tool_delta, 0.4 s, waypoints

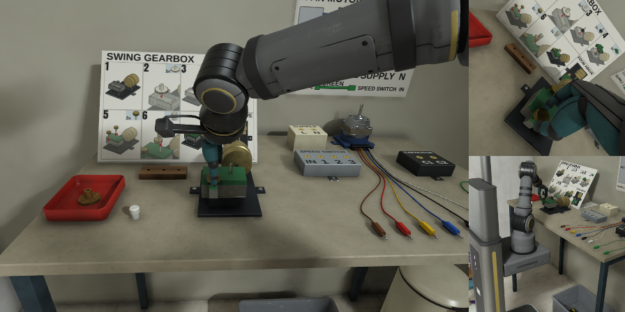R -29 242 427, 0 100 0, -7 0 100, 9, tips 12 24 104, 13 54 105, 6 37 53. Base. Camera 1179, 2 42 91, 100 -4 0

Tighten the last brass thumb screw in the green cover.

R499500500500500504491t507526490i505473487m500500499
